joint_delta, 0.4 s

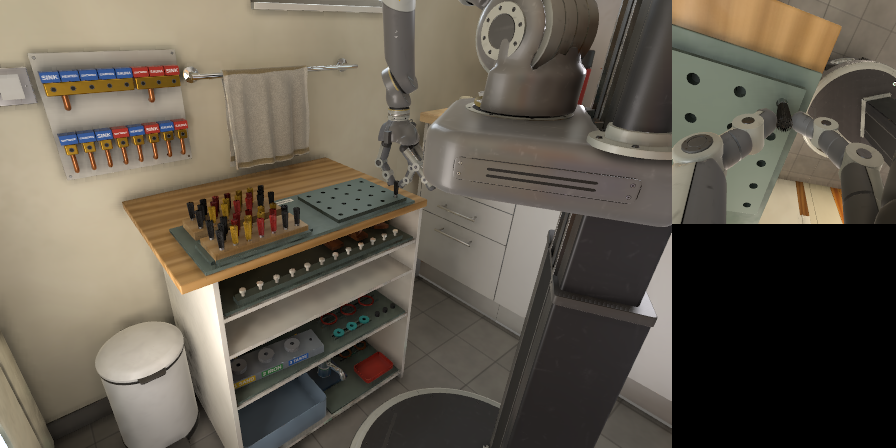R joints 38 52 -21 106 23 34 106, 343 -421 76, -5 1 -100, -97 24 5, 12, tips 0 -19 176, 30 121 161, 0 17 179, -30 123 158. Torso joints 870. Base. Camera 63 660 485, 36 -82 -45, -91 -40 1

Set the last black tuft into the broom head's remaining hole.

R461459476519482532516488t500503498i500496503m500495498r500488509 B500500500
